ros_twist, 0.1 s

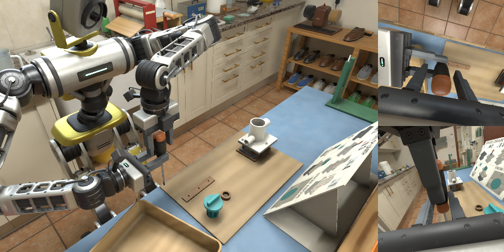R 423 -3 989, 0 100 -6, 100 0 1, 29. L 423 -1 1020, 0 0 -100, -1 100 0, 55. Base. Camera 881 -318 1494, -59 55 -60, 69 73 -1

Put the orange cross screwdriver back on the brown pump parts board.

right_twist: {linear: {x: 0.000, y: 0.000, z: 0.000}, angular: {x: 0.00, y: 0.00, z: 0.00}}
right_gripper: {position: 0.000}
left_twist: {linear: {x: -0.003, y: 0.008, z: 0.149}, angular: {x: 0.00, y: 0.00, z: 0.00}}
left_gripper: {position: 0.055}
cmd_vel: {linear: {x: 0.000, y: 0.000}, angular: {z: 0.00}}
